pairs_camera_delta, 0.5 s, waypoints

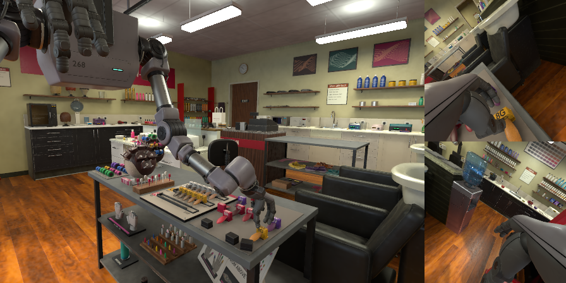R -183 -114 304, 12 98 17, 74 3 -67, 96, tips 15 -12 123, 26 105 124, 5 106 125, -16 106 122, -40 102 103. L 176 278 785, -1 99 13, -79 7 -61, 33, tips 15 -23 124, 23 -71 125, 5 -70 125, -11 -40 66, -27 -38 59. Base. Camera 431, 1 -99 -13

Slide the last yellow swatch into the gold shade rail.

R: position x=+0 y=+0 z=+0 | L: position x=-1 y=+12 z=+3 rotation rx=-0.1 ry=+0.0 rz=-0.1 grip=-7 thumb thumb_x=+0 thumb_y=-5 thumb_z=+0 index index_x=+0 index_y=+3 index_z=+0 middle middle_x=+0 middle_y=+4 middle_z=+0 ring ring_x=+0 ring_y=-1 ring_z=+0 little little_x=+0 little_y=+0 little_z=+0
